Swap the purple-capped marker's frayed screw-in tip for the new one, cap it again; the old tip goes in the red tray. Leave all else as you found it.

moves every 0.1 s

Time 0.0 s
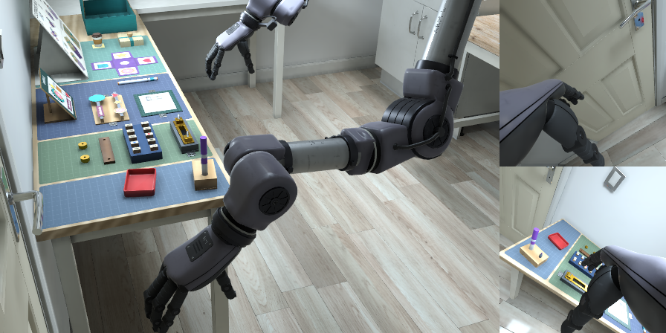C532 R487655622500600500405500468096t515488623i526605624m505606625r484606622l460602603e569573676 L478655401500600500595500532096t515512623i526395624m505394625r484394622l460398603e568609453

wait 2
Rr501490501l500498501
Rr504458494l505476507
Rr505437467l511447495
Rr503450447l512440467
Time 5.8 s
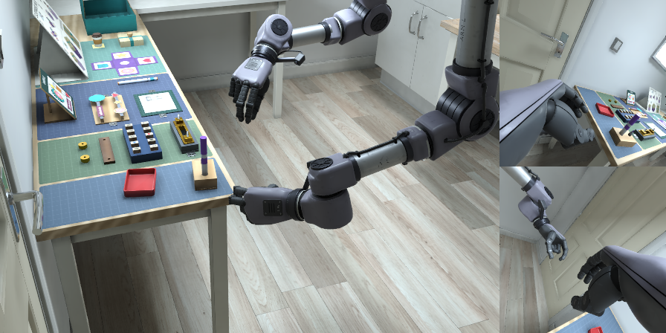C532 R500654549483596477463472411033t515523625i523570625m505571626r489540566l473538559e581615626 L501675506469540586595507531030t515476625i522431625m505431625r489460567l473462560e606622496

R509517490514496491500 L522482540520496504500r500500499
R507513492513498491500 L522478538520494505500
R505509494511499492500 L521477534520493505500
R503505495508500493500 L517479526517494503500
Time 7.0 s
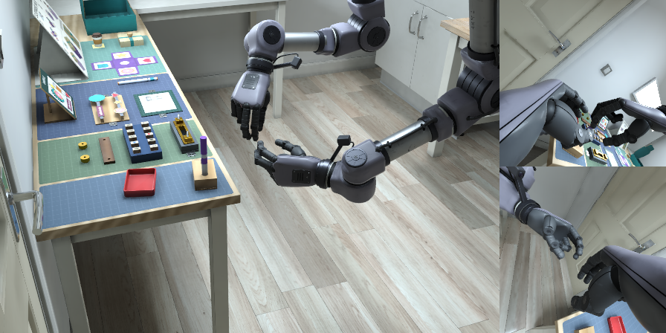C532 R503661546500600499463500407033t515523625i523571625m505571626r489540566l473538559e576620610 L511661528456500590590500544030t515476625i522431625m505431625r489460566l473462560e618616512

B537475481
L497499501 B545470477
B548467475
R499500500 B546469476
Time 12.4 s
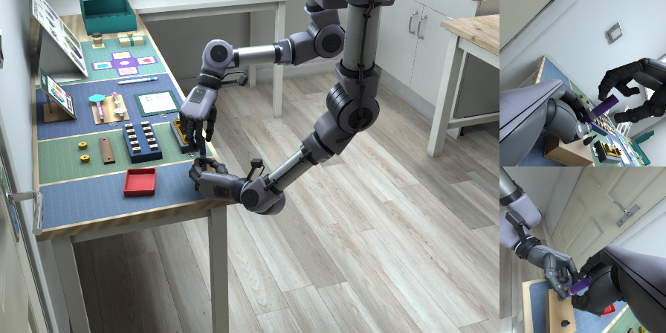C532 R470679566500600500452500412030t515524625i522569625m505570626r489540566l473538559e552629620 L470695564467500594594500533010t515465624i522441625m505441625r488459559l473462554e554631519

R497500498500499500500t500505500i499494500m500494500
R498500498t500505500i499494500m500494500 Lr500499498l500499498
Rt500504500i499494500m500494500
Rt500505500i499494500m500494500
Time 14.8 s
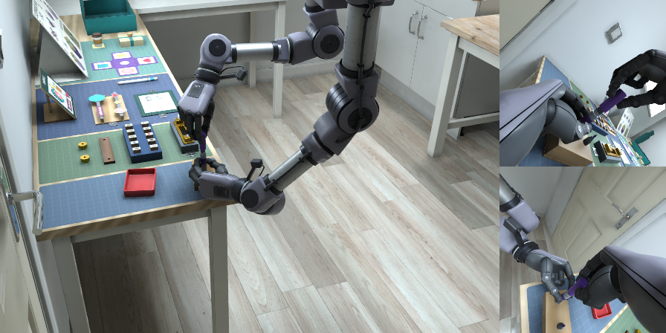C532 R469675565500600500453500412005t515537624i522562627m505552623r488543555l472540550e551629619 L470695564467500594594500533010t515465624i522441625m505441625r488457555l472460551e554631519

hold
R500488499t504519492i499484494m500499499
R499477499t503516494i499485495m500501500
R493477501500502500500t503514495i499486495
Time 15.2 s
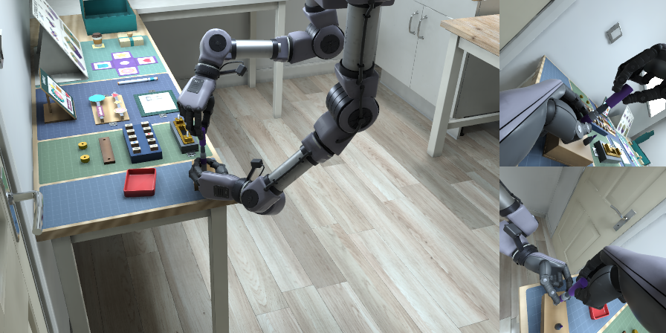C532 R469671565500600500453500412006t515537624i522562626m505553624r488543555l472540550e550629619 L470695564467500594594500533010t515465624i522441625m505441625r488457555l472460551e554631519

R488488502499504500500t503512496i499487495
R483511504499506500500t503511497i499487496m500500501
R479533505499507500500t503510497i499486495
R478543506499508500500i499485495
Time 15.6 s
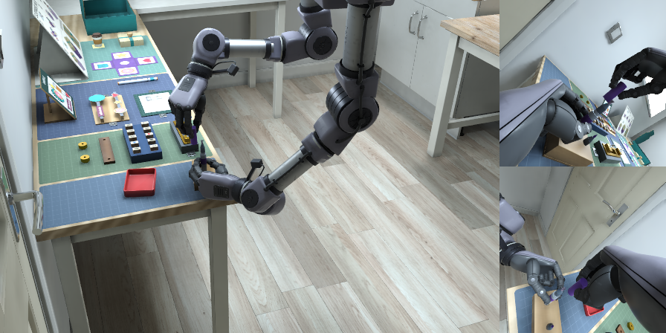C532 R462674567500600499446499416007t515536624i522562626m505554624r488543555l472540550e545630621 L470695564466500594594500534010t515465624i522441625m505441625r488457555l472460551e554631519

R478544506499508501500t502513496
R478546506499508501500t502514495i499484495
R479545505500507501500t503515494m500500499
R486541503500505501500
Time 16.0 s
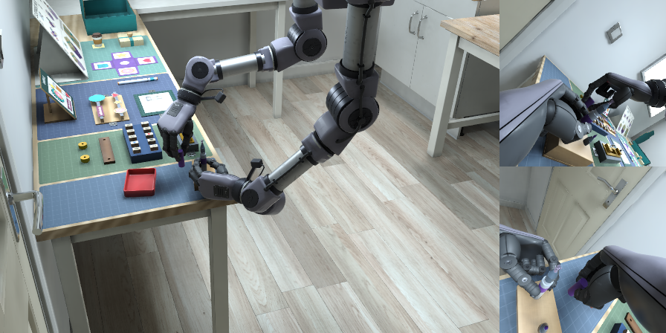C532 R454691569500600498438498422007t515536624i522561626m505554625r488543555l472540550e538632621 L470695564466500594594500534010t515465624i522441625m505441625r488457555l472460551e554631519

R493535502t503514495i499485495
R498526501500501501500
R500515500
R501508500t503511497i499486495m500501501
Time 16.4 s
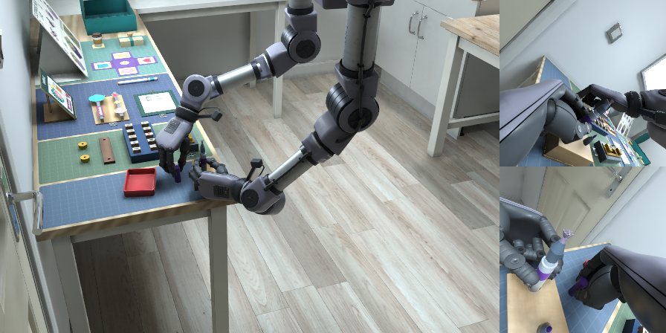C532 R451704569499600498435498424007t515536624i522562627m505554624r488543555l472540550e535632620 L470695564466500594594500534010t515465624i522441625m505441625r488457555l472460551e554631519

Rt502508498i499487496m500502502
Rt503510497i499486495
Rt503512496i499486495
Rt502510497i499490497m500500499 Lt506467484m500515492
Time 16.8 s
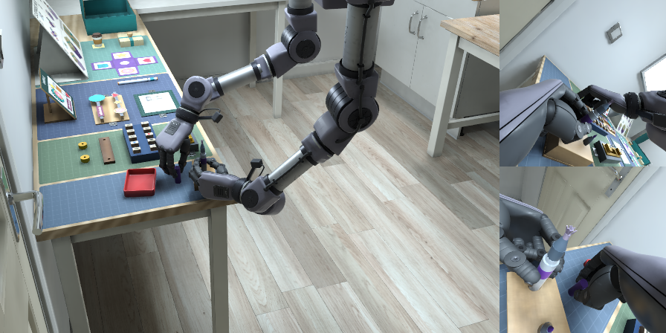C532 R451704569498600498435497424009t514535624i522560626m505556626r488543555l472540550e535632620 L470695564467500594594500533010t515465624i522441625m505441625r488457555l472460551e554631519

Rt501504499i500497499m500499499 Lt505468485i499518493m500514493
Rt501500500i500501500 Lt505470486
Ri500501500 Lt505471487i499517493m500513493
Rt500499500i500501500m500501500
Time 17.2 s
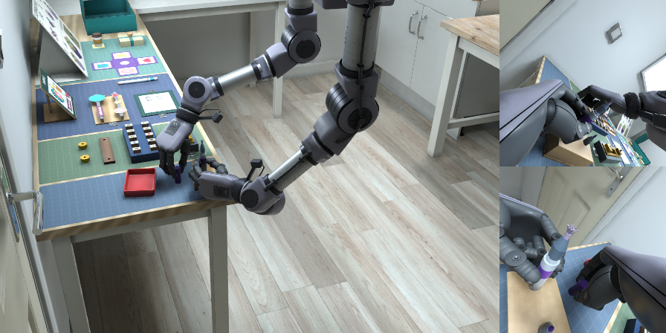C532 R451705569499600498435497424011t515533624i522562626m505556625r488543555l472540550e535632620 L470695564467500594594500533010t515466624i522441625m505441625r488457555l472460551e554631519

Ri500501500 Lt504472488m500513494
Rt500497500i500503500m500504500 Li499516494
R500500499t500494499i501506499m500509500r500499503l500499503 Lm500512494
Rt500494500m500509500r500499505l501498505
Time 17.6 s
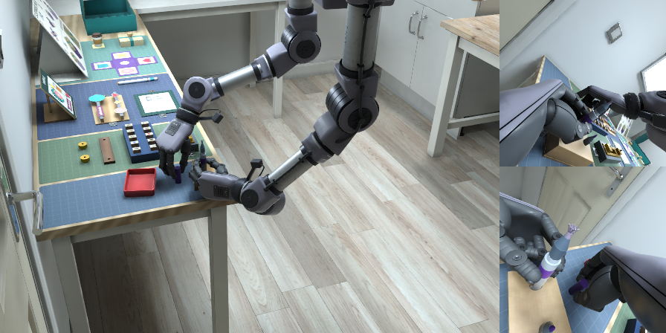C532 R451705569499600498435497424017t515530624i522565626m505560625r488542556l472540551e535632619 L470695564467500594594500533010t515465624i522441626m505441625r488457555l472460551e554631519

Rt500497500i500502499r500499505l501497505
Rr500499506l500498505
Rr500499505l500499504
Rr500499504
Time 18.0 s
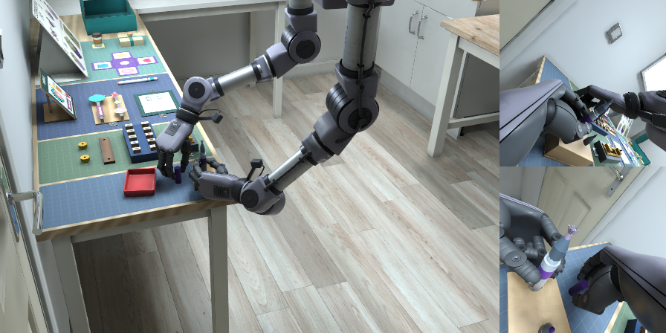C532 R451705569499600498435497424025t514527624i522567625m505566625r489541563l473537558e535632619 L470695564467500594594500533010t515465624i522441626m505441625r488457555l472460551e554631519

hold
R500498501r500500501
R500488501i500499500r500500501l500500501 L501501501
R501476500
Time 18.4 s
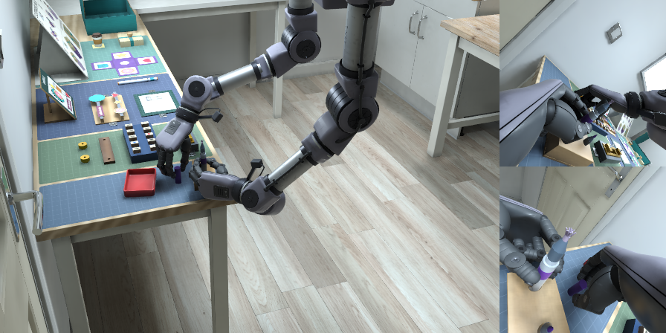C532 R451703569499600498435497424025t514527624i522567625m505566625r489540566l473537559e535632620 L470695564467500594594500533010t515465624i522441626m505441625r488457555l472460551e554631519

R508465498500501500500
R516460497500502500500
R524459495501503499500
R528459494501503499500
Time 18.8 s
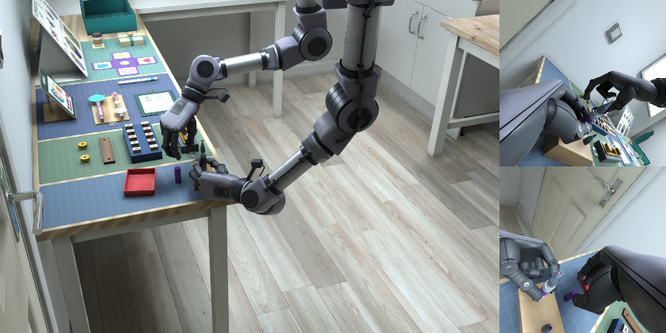C532 R456687568498600499433498425024t514527624i522566625m505566625r489540566l473537560e544631621 L470695565467500594594500533010t515465624i522441626m505441625r488457555l472460551e554631519

R531459494501503499500 L501501500t504473489
R531465494501504498500
R523491495501507499500
R515517496500510499500
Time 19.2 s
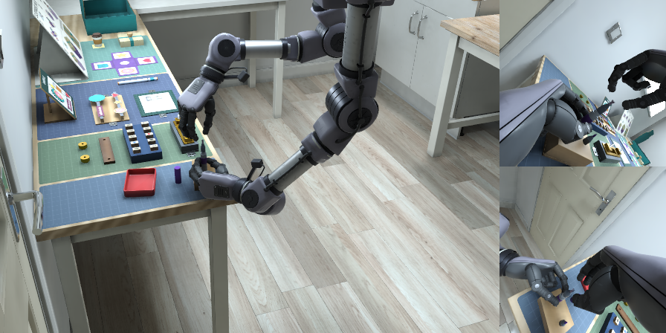C532 R468674566499600500428500430024t514527624i522566625m505566625r489540566l473537560e558626615 L470695565467500594594500533010t515466624i522441626m505441625r488457555l472460551e554631519

R508528498500509499500
R503524500500506500500
R501514500
hold
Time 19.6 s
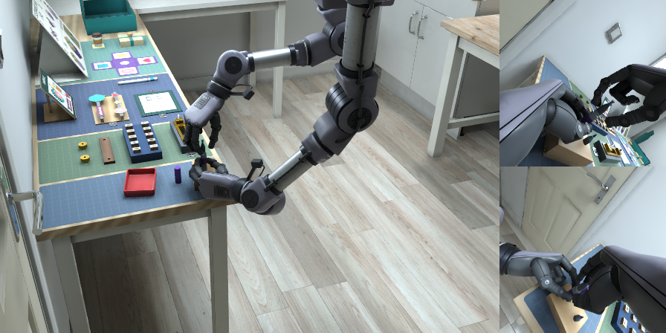C532 R470683566500600500422500438024t514527624i522566625m505566625r489540566l473537560e562625612 L470695565467500594594500533010t515466624i522441626m505441625r488457555l472460551e554631519

R500501500
hold
Rt501502500i500499500m500499500
Rt501505500i500496500m500496500
R499500500
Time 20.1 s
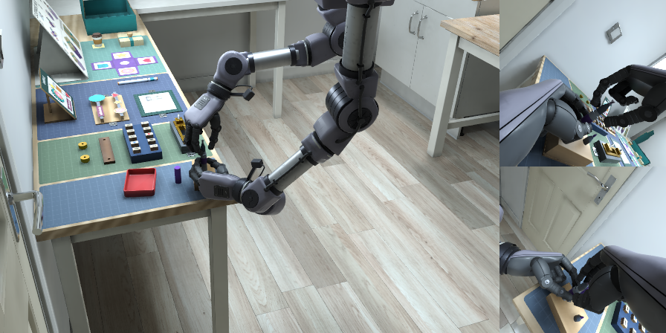C532 R470684565500600500422500438021t515529624i522565625m505565625r489540566l473537560e562625612 L470695565467500594594500533010t515466624i522441626m505441625r488457555l472460551e554631519

R499500500500499500500t500504500i500496500m500496500
R499500501t500504500i500496500m500496500
R500500501500499499500t500504500i500496500m500496500
R500500500t500504500i500495500m500496500
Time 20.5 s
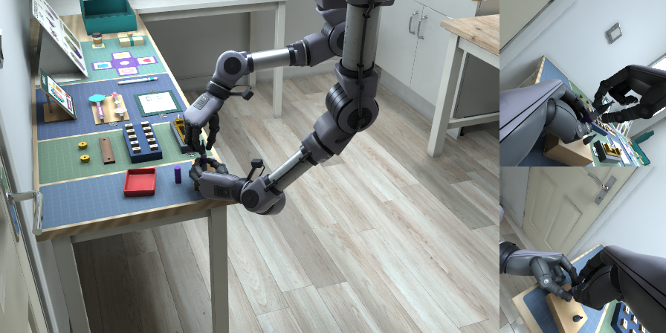C532 R470684566500600500423500437010t515534624i522560625m505560625r489540566l473537560e561625613 L470695565467500594594500533010t515466624i522441626m505441625r488457555l472460551e554631519

R500500500500499500500t500504500i500495500m500496500
Rt500504500i500495500m500498500
R500500500500499500500t500505498i500498499m500498499
R500500500500498500500t501514495i500494497m500494497r500500497l500500498
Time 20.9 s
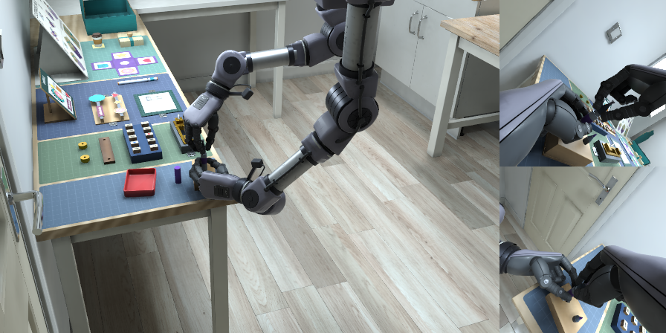C532 R470684566500600500423500436006t515536625i521557626m505558625r489540566l473537560e560626613 L470695565467500594594500533010t515466624i522441626m505441625r488457555l472460551e554631519

R500500500500494500500t503523490i499489495m500490495l500500497
R500500501500489500500t503523490i499488495m500489494r500500497
R500500501500480500500t503523490i499487495m500488494r500500497l500500497
R500500500500471500500
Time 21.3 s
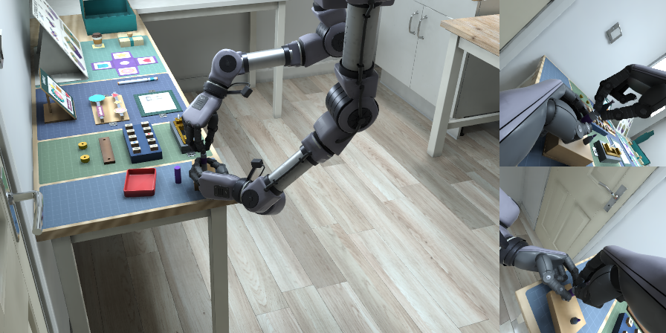C532 R470684566500600500432500427003t516539624i521557625m505557625r489540563l473537557e557627617 L470695565466500594594500534010t515466624i522441626m505441625r488457555l472460551e554631519

R500499501500461500500r500500497l500500498
R500499501500452499500t501522490m500490495r500501497l500500498
R499499501500448499500
R499499501499447499500t498521490i499486494r500501497l500501498
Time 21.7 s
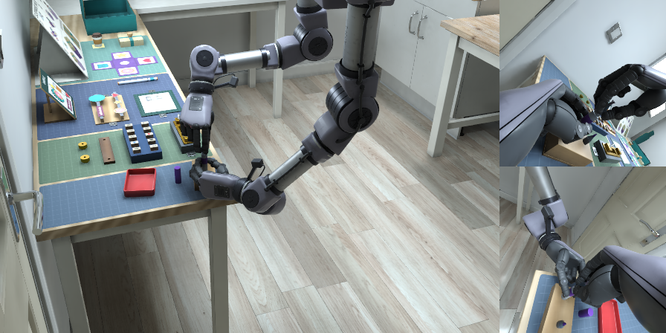C532 R470684566499600501496501400002t519540623i521558625m505555624r488541558l473537554e540631620 L470695565466500594594500534010t515467625i521442625m505442624r488457555l472460551e554631519

R500499501499449499500 Lt504471488i499514494m500510496
R499499501500448499500
R499499500501449499500t497521491i499485494r500501499l500501499
R499499500501452499500
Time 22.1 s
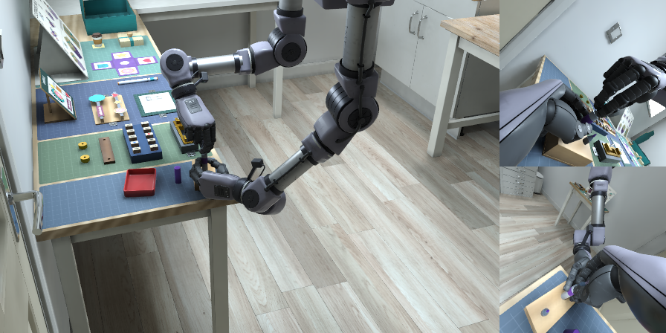C532 R469684566499600500566501424002t518540623i521558625m505555624r488542556l473538552e523633612 L470695565466500594594500534010t515467625i521442625m505442624r488457555l472460551e554631519

R500499500501469499500
Rt497521491r500501500l500501499
R501499501t495514495i499488496m500495498
Rt495516493i499487495m500494497l500501499
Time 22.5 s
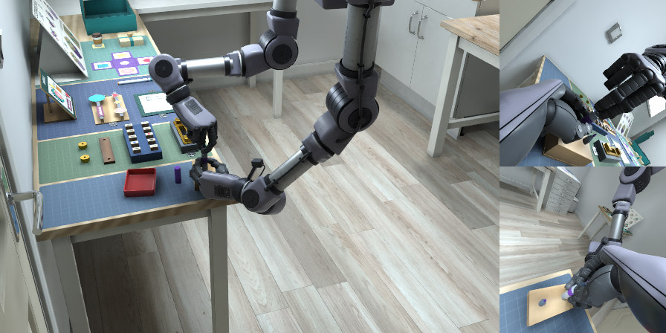C532 R469684566499600500584500445002t518539623i521558625m505555624r488543556l472539551e518632607 L470695565466500594594500534010t515467625i521442625m505442624r488457555l472460551e554631519

Rt497513495i499490496m500495498
Rt500505498i500496499m500498499
Rt501500500i500501500m500500499l500499501
R500500500500501500500t501500500m500501500
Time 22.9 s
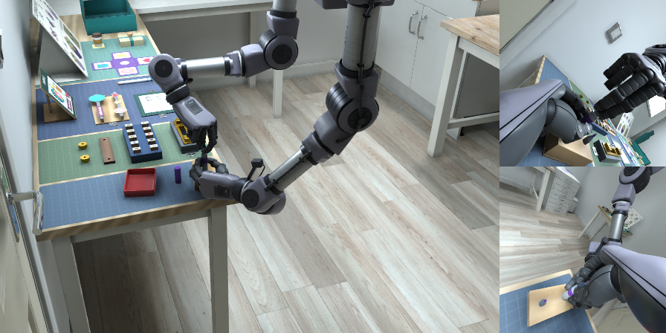C532 R469684566500600500583500445005t517538624i521558626m505556625r488543556l472540551e518632607 L470695565466500594594500534010t515467625i521442625m505442624r488457555l472460551e554631519

R500501500500502500500t501500500i500501500 L500501499
R500501500500504500500t500500499i500501500m500500499
R501500500500509500500t500497500i500503500m500503500
R501500500500524500500i500504500m500503500
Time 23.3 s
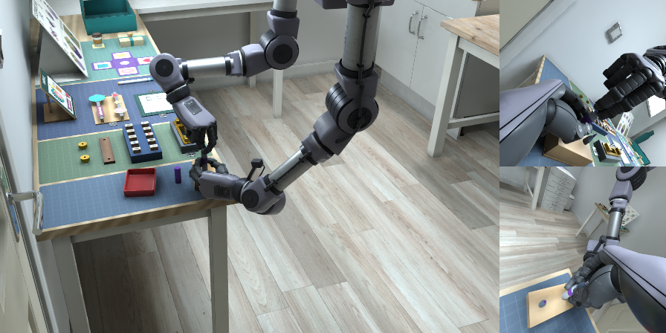C532 R469684566500600500579500439008t518536624i522561626m505558624r488543556l472539552e519632609 L470695565467500594594500533010t515467625i521442625m505442624r488457555l472460551e554631519

R501500500500540500500t500498500i500502500m500503500
R501500501500548500500
R501500500500550500500m500500499
R501500499499550500500i500499500m500499500
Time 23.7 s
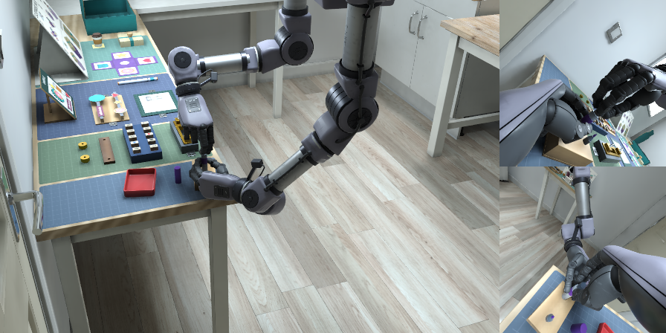C532 R470684567500600501536501407012t518534624i522563626m505561624r488543556l472539552e532633618 L470695565467500594594500533010t515466625i521442625m505442624r488457555l472460551e554631519

R501499499499550501500
R501499499500549501500t499499500m500500501r500498504l500499503
R501499498500550501500
R500500498500549501500t498499500m500501500r500498505l500499504
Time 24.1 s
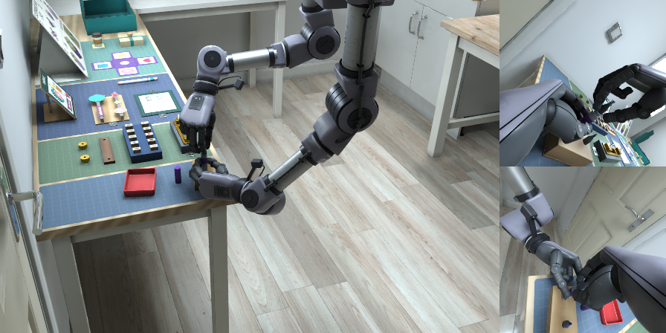C532 R470684566501600501465501407012t517534624i522562626m505560625r488542558l473538553e550629620 L470695565467500594594500533010t515466625i521442625m505442624r488457555l472460551e554631519

R500499499500546501500t498499500m500501500r500499505l500499504
R500498499500529502500r500499505l500500504
R500499500500511502500t499499501l500500503
Rr500500502
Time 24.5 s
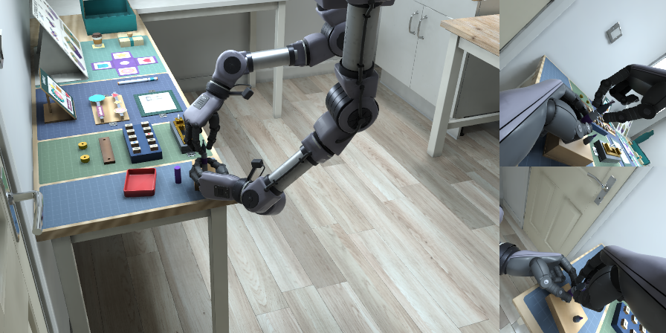C532 R470684566500600499422500437014t515533624i522562626m505561625r489540565l473538559e561625613 L470695565467500594594500533010t515466625i521442625m505442624r488457555l472460551e554631519

hold
R500500500500500500500r500500501
hold
R500500500t500504500i500495500m500498501
Rt500506500i499494500m500496501
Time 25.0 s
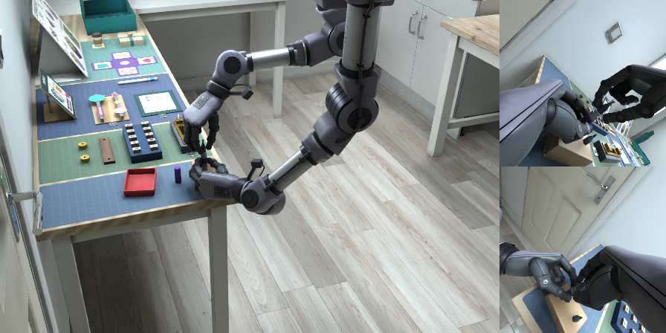C532 R470684566500600499422500437013t515533625i522561626m505561625r489540566l473538559e561625613 L470695565467500594594500533010t515466625i521442625m505442624r488457555l472460551e554631519

R501500499i499493499m500495500
R501500499501499500500t500504499i500498499m500494499
Rt500501499m500494499 Lt503471487
R500500500500499500500t501506498i500496499m500499499
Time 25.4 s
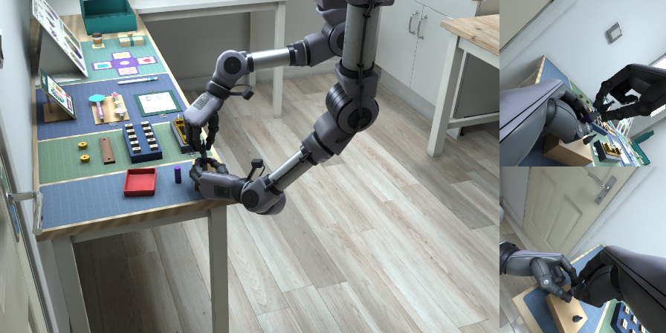C532 R470684566500600500423500437006t515536625i521558626m505556626r489540566l473538559e561625613 L470695565467500594594500533010t515466625i521442625m505442624r488457555l472460551e554631519

R500500500500490500500t501511497i499492498m500498498r500500498l500500499
R500500501500475500500t501513496m500497498r500500497l500500497
R500500502500461499500m500496498r500500497
R500500502500452499500i499492497m500495498r500500497l500500498
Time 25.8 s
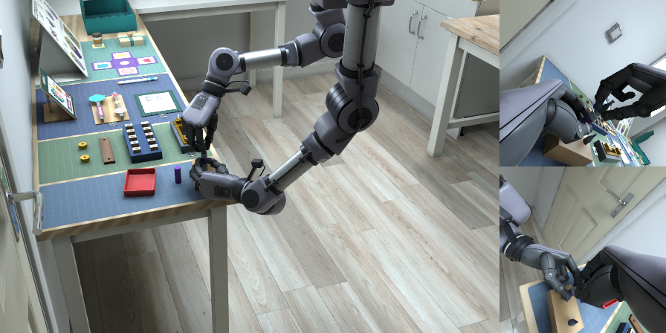C532 R470684566500600501447501415005t514538624i521558626m505556625r489540563l473538557e553628618 L470695565466500594594500534010t515466624i521442625m505441624r488457555l472460551e554631519

R499500501500448500500t502513496i499491497m500494497r500500497l500500498
R499500501499446500500t502514495r500500497l500500498
R499500501499447499500t503515495i499490497m500494497r500500497l500500498
R499500501500446499500r500501497l500501498
